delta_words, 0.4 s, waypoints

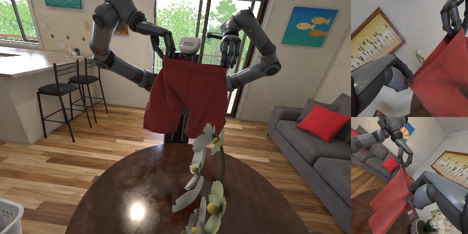R -26 74 604, 32 94 -8, 92 -33 -21, 0, tips 16 43 122, 24 53 126, 6 53 124, -13 48 121. L 193 76 629, -7 91 -41, 13 42 90, 0, tips 15 -48 121, 24 -56 125, 6 -56 125, -13 -48 121. Camera 1327, 4 45 89, 100 -9 0

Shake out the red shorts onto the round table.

R left 3 tipaway 0t505528485i498478489m500491496r500500500 L right 3 near 1 tipaway 0t506477487i498521490m500510495r500499500
